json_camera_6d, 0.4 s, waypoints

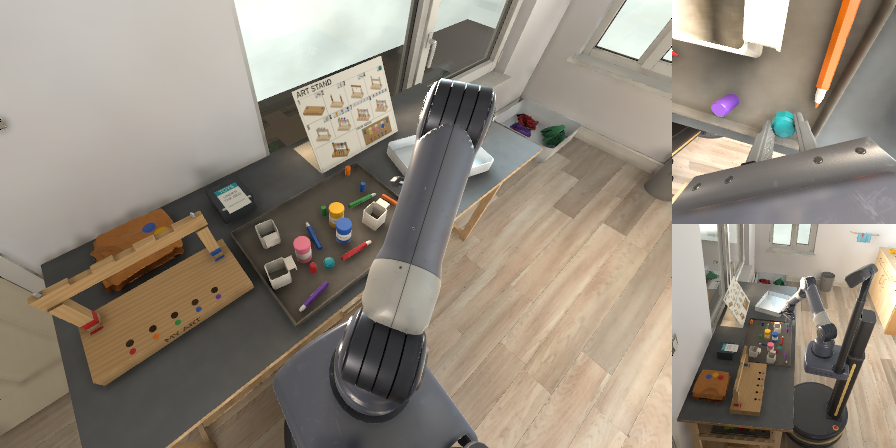R 249 -10 947, 0 60 80, 23 -78 58, 30. Base. Camera 784, 0 -60 -80
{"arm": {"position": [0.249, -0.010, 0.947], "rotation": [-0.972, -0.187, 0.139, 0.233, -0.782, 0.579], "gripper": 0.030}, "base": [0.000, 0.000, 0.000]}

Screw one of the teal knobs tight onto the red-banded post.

{"arm": {"position": [0.120, -0.023, 0.852], "rotation": [-0.990, -0.118, 0.078, 0.141, -0.792, 0.595], "gripper": 0.020}, "base": [0.000, 0.000, 0.000]}
